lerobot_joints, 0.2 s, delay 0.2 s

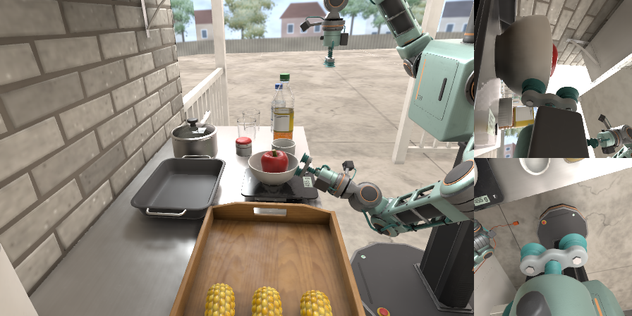R joints 146 4 66 91 70 -55 -5, 458 -17 318, 0 0 -100, 0 -100 0, 40. L joints 68 54 52 111 -81 12 -37, 560 256 91, 89 -34 32, -30 12 95, 0. Torso joints 690. Camera 630 982 467, 13 -89 -44, -99 -13 -4
{"right_j1.pos": 145.6, "right_j2.pos": 3.9, "right_j3.pos": 65.6, "right_j4.pos": 91.0, "right_j5.pos": 69.9, "right_j6.pos": -55.1, "right_j7.pos": -5.2, "right_grip.pos": 100, "left_j1.pos": 67.9, "left_j2.pos": 54.2, "left_j3.pos": 52.0, "left_j4.pos": 110.9, "left_j5.pos": -81.2, "left_j6.pos": 11.8, "left_j7.pos": -37.1, "left_grip.pos": 0, "t1.pos": 690.1}

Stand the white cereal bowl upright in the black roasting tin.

{"right_j1.pos": 145.6, "right_j2.pos": 3.8, "right_j3.pos": 65.5, "right_j4.pos": 90.9, "right_j5.pos": 69.9, "right_j6.pos": -55.1, "right_j7.pos": -5.3, "right_grip.pos": 100, "left_j1.pos": 66.0, "left_j2.pos": 54.7, "left_j3.pos": 55.3, "left_j4.pos": 110.5, "left_j5.pos": -79.0, "left_j6.pos": 11.2, "left_j7.pos": -37.0, "left_grip.pos": 0, "t1.pos": 690.5}
